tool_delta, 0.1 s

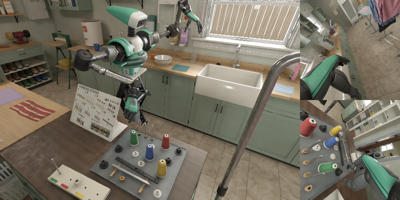R -124 644 788, -36 93 -11, 18 -4 -98, 10, tips 15 29 124, 15 64 126, 6 44 74, -10 40 66, -21 39 60. L 340 226 1381, 0 100 1, -91 0 42, 96, tips 15 12 123, 21 -106 124, 4 -106 125, -13 -107 122, -28 -104 102. Base. Camera 826, 0 53 85, 100 -1 0

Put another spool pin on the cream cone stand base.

R540477485499497487501t500500500i500500500m500500501r500500500l500500500 L500500500 B500500500
